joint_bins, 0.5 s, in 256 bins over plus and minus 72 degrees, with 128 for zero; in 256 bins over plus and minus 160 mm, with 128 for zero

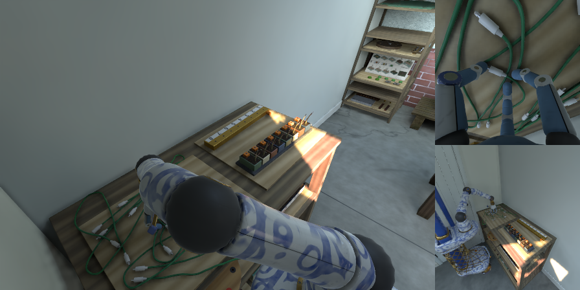R joints -54 50 -54 99 50 55 -34, 535 144 873, 5 1 -100, 97 25 5, 39, tips 0 -47 147, 15 9 147, -15 8 147. Torso joints 519. Base. Camera 97 315 1537, 56 -54 -63, -71 -70 -3

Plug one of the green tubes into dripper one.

128 127 127 126 125 132 130 68 128 127 127 128 128 128 128 128 128 128 128 128 128
